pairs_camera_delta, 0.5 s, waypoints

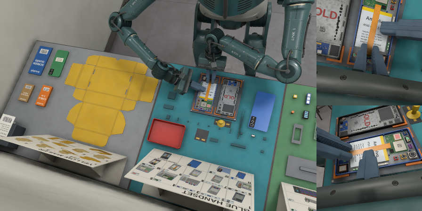R 194 -72 1230, 89 36 27, -28 92 -28, 0. L 232 -111 1238, 4 75 66, -94 -19 28, 11. Base. Camera 1178, -20 -33 -92

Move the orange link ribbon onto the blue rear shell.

R: position x=+1 y=+2 z=+11 rotation rx=+0.9 ry=-1.2 rz=+0.2 grip=+1 | L: position x=-3 y=-4 z=-12 rotation rx=+0.0 ry=+0.1 rz=+0.0 grip=-4 | base forward=+0 left=+0 turn_left=+0.0
